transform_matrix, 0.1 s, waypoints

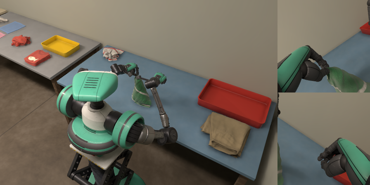R 549 -96 283, 39 12 -91, 91 6 40, 0, tips 11 42 120, 24 50 126, 3 51 126, -13 51 122, -28 53 109. L 549 86 284, 40 -12 -91, -91 7 -41, 0, tips 17 -38 124, 21 -52 126, 9 -52 126, -12 -47 122, -28 -49 109. Base. Camera -497 -650 1296, 60 41 -68, 55 -84 -3
right matrix: -0.103 0.914 0.393 0.549 0.991 0.060 0.119 -0.096 0.085 0.401 -0.912 0.283; gripper: 0.000; thumb: 0.011 0.042 0.120; index: 0.024 0.050 0.126; middle: 0.003 0.051 0.126; ring: -0.013 0.051 0.122; little: -0.028 0.053 0.109
left matrix: -0.115 -0.910 0.399 0.549 -0.990 0.073 -0.118 0.086 0.078 -0.408 -0.910 0.284; gripper: 0.000; thumb: 0.017 -0.038 0.124; index: 0.021 -0.052 0.126; middle: 0.009 -0.052 0.126; ring: -0.012 -0.047 0.122; little: -0.028 -0.049 0.109
base: 0.000 0.000 0.000

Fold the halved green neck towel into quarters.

right gripper: 0.001; thumb: 0.010 0.039 0.121; middle: 0.004 0.050 0.125; little: -0.027 0.052 0.109
left matrix: -0.115 -0.912 0.395 0.549 -0.990 0.073 -0.119 0.086 0.079 -0.404 -0.911 0.284; thumb: 0.022 -0.081 0.099; index: 0.018 -0.026 0.113; middle: 0.005 -0.039 0.118; little: -0.028 -0.050 0.109
